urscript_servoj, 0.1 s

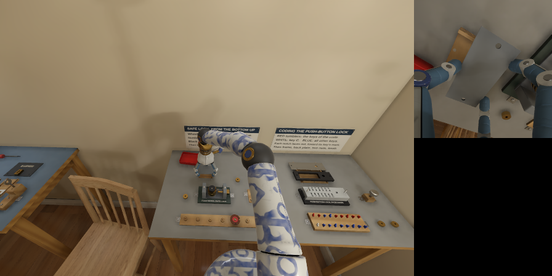R joints 2 68 42 63 -44 64 -141, 635 182 60, 1 -1 -100, -100 -2 -1, 76, tips 0 -43 147, 40 26 147, -40 27 147. Torso joints 571. Base. Camera 26 154 805, 77 3 -64, 4 -100 0
servoj([0.0358, 1.1882, 0.7273, 1.0929, -0.7702, 1.1094, -2.4691])
rq_move(118)
set_thumb([0.000, -0.043, 0.147])
set_index([0.040, 0.026, 0.147])
set_middle([-0.040, 0.027, 0.147])
set_torso([0.571])
set_base([0.000, 0.000, 0.0000])

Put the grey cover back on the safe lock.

servoj([0.0539, 1.1353, 0.7542, 1.1135, -0.7576, 1.1509, -2.4704])
rq_move(146)
set_thumb([0.000, -0.029, 0.145])
set_index([0.036, 0.019, 0.146])
set_middle([-0.037, 0.019, 0.146])
set_base([0.000, 0.000, -0.0003])
